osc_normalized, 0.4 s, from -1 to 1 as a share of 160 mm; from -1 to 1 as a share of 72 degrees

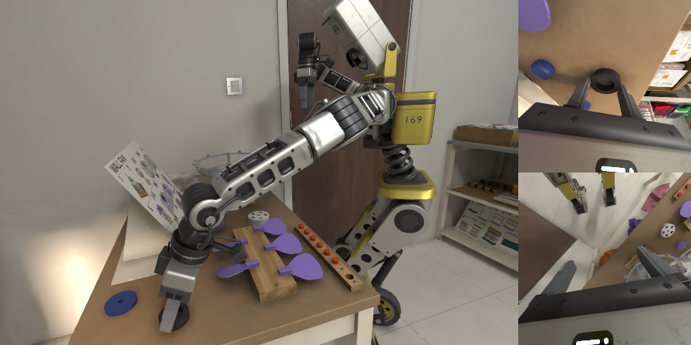R 275 48 343, 0 0 -100, 0 100 0, 110. L 361 749 21, 34 17 -93, -43 90 1, 50. Base. Camera 54 1016 371, 39 -88 -28, -92 -39 -6

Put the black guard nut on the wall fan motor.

[0.000, 0.000, 0.000, 0.000, 0.000, 0.000, -1.00, 0.081, -0.244, 0.234, -0.005, 0.003, 0.039, 0.27, 0.000, 0.000, 0.000]
